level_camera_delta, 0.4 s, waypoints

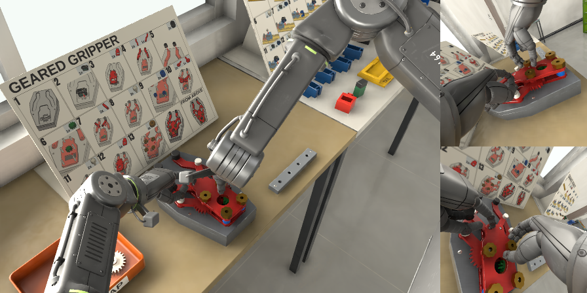R 8 624 501, 0 100 0, -8 0 100, 25, tips 12 21 105, 20 58 105, 6 59 105, -8 34 55, -18 33 50. L -78 648 468, 33 94 9, -39 23 -89, 0, tips 28 -65 79, 25 -93 101, 5 -34 54, -8 -31 49, -19 -31 46. Base. Camera 701, 1 72 69, 100 -1 0

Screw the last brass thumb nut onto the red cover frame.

R501498499499383499501t500500500i500500500m500501500r500500500l501500500 L501503501498500501500t500499501i500501501m500500500r500500500l500500500 B500500500
